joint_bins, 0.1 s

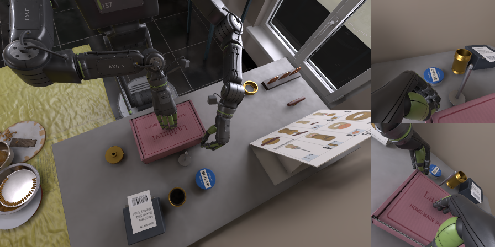R joints 87 11 -101 97 53 -80 95, 480 40 104, -9 0 -100, 100 -2 -9, 96, tips 15 -9 124, 21 103 125, 4 104 126, -13 103 122, -28 101 104. L joints 54 33 -57 69 72 -41 35, 641 124 74, -2 -61 -79, -100 0 2, 0, tips 15 -42 124, 22 -51 126, 4 -50 125, -12 -51 122, -28 -52 110. Torso joints 429. Base. Camera 769 -40 721, -33 18 -92, 38 93 5

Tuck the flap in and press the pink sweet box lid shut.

128 128 128 128 128 128 128 255 128 128 128 128 128 128 128 128 128 128 128 128 128 128 128 128 128 128 128 128 128 128 0 128 128 128 128 128 128 128 128 128 128 128 128 128 128 128 128 128 128 128
